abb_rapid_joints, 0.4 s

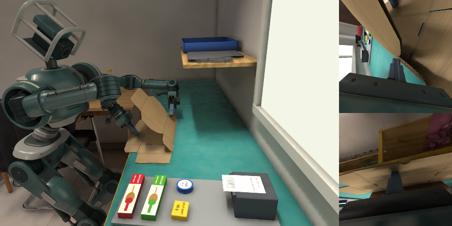R joints 102 -7 -113 116 -122 81 -56, 352 82 18, 58 7 -81, -12 99 0, 0. L joints 56 58 -56 79 128 -74 13, 506 245 61, 5 -84 -54, -6 54 -84, 0. Torso joints 251. Base. Camera 707 -949 539, -16 92 -36, 99 16 -4
T_ROB_R: MoveAbsJ [101.9,-7.0,-112.8,115.8,-122.0,80.9,-56.1], vmax, fine, tool0;
T_ROB_R: g_MoveTo 0.0;
T_ROB_L: MoveAbsJ [55.6,58.1,-55.8,79.3,127.9,-74.4,12.7], vmax, fine, tool0;
T_ROB_L: g_MoveTo 0.0;
Set_torso [251.2];
Set_base [0.0,0.0,0.0];

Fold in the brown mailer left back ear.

T_ROB_R: MoveAbsJ [101.1,-7.0,-113.8,114.8,-122.7,79.9,-56.3], vmax, fine, tool0;
T_ROB_L: MoveAbsJ [59.1,54.5,-57.5,64.7,126.0,-76.4,4.8], vmax, fine, tool0;
Set_base [0.1,0.1,0.0];
